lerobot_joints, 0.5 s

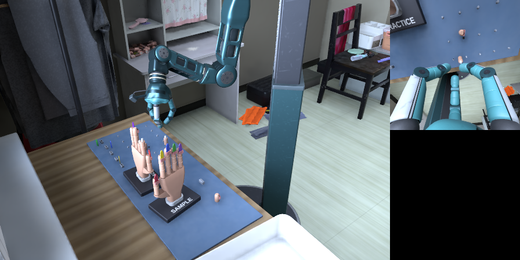R joints -29 3 119 36 -100 129, 331 211 126, 0 0 -100, 6 -100 0, 21, tips 0 -19 153, 16 9 152, -16 9 152. Torso joints 755. Base. Camera -41 1267 783, 19 -82 -53, -98 -20 -4
{"j1.pos": -28.8, "j2.pos": 2.6, "j3.pos": 118.8, "j4.pos": 36.2, "j5.pos": -99.7, "j6.pos": 128.5, "grip.pos": 14, "thumb_x.pos": 0.0, "thumb_y.pos": -18.8, "thumb_z.pos": 152.6, "index_x.pos": 16.3, "index_y.pos": 9.4, "index_z.pos": 152.1, "middle_x.pos": -16.0, "middle_y.pos": 9.2, "middle_z.pos": 152.0, "t1.pos": 754.9, "forward.pos": 0.0, "left.pos": 0.0, "turn_left.pos": 0.0}

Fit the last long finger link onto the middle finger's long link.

{"j1.pos": -24.7, "j2.pos": -3.2, "j3.pos": 114.4, "j4.pos": 35.9, "j5.pos": -91.6, "j6.pos": 121.6, "grip.pos": 14, "thumb_x.pos": 0.0, "thumb_y.pos": -19.1, "thumb_z.pos": 152.7, "index_x.pos": 16.0, "index_y.pos": 9.7, "index_z.pos": 152.2, "middle_x.pos": -16.1, "middle_y.pos": 9.1, "middle_z.pos": 152.1, "t1.pos": 755.0, "forward.pos": -0.1, "left.pos": 0.0, "turn_left.pos": 0.0}
